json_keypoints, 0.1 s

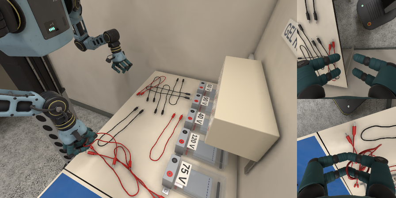R 279 -343 88, 14 0 -99, 60 79 9, 0, tips 19 -3 109, 19 6 110, -19 5 110, -19 -4 109. L 332 164 132, 22 -10 -97, -84 48 -24, 24, tips 19 20 109, 19 -20 109, -19 -20 109, -19 21 109. Base. Camera 551 -643 580, -7 78 -63, 100 7 -2
{"right": {"points": [262.2, -342.8, 206.8, 273.5, -350.8, 87.2, 285.5, -335.0, 88.9], "thumb": [18.6, -2.6, 108.9], "index": [18.6, 5.9, 110.1], "middle": [-18.6, 5.0, 110.3], "ring": [-18.6, -3.7, 109.3]}, "left": {"points": [305.6, 175.8, 248.1, 313.0, 174.3, 126.3, 350.0, 153.2, 136.8], "thumb": [18.6, 20.3, 109.0], "index": [18.6, -19.8, 109.2], "middle": [-18.6, -20.5, 109.2], "ring": [-18.6, 20.5, 109.2]}, "base": [0.0, 0.0, 0.000]}

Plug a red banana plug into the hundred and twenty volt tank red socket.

{"right": {"points": [262.8, -342.7, 206.8, 273.8, -350.7, 87.2, 285.9, -334.9, 88.9], "thumb": [18.6, 14.1, 91.3], "index": [18.6, -19.1, 80.1], "middle": [-18.6, -19.1, 79.3], "ring": [-18.6, 20.0, 79.9]}, "left": {"points": [305.6, 175.8, 248.1, 313.1, 174.3, 126.3, 350.0, 153.2, 136.7], "thumb": [18.6, 20.4, 109.0], "index": [18.6, -19.8, 109.3], "middle": [-18.6, -20.5, 109.3], "ring": [-18.6, 20.5, 109.3]}}
